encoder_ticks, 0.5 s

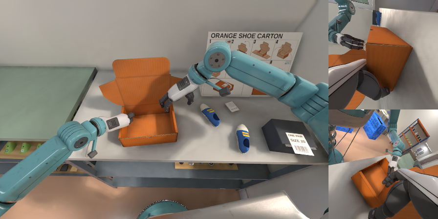R joints 69 43 -62 107 85 -72 -42, 472 -122 928, 18 -7 -98, -8 99 -8, 79, tips 15 0 124, 21 94 126, 4 94 125. L joints 31 39 -47 111 39 -34 -46, 514 101 830, 69 -6 -72, -9 98 -16, 13, tips 12 -34 124, 21 -60 124, 5 -63 126. Torso joints 283. Base. Head -10 52. Camera 152 -13 1330, 61 -11 -79, -17 -99 0
2838,2534,1345,3266,3014,1231,1573,79,15,0,124,21,94,126,4,94,125,2396,2494,1514,3305,2489,1661,1529,13,12,-34,124,21,-60,124,5,-63,126,283,0,0,2048,1935,2640

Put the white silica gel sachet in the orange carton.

2772,2767,1415,3316,3189,1247,1359,79,15,1,124,21,95,126,4,94,125,2457,2602,1580,3492,2622,1501,1616,36,15,-21,124,21,-72,125,5,-73,125,283,0,0,2048,1937,2640
